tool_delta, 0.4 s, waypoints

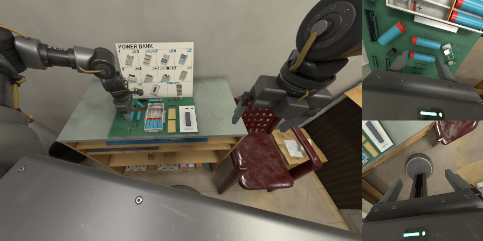R 203 260 177, 0 100 0, 98 0 -21, 110. L -271 514 411, 0 100 0, 4 0 -100, 71. Base. Camera 1431, 0 81 58, 100 0 0

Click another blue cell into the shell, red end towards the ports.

R500500500 L500499500500500500484 B500500500
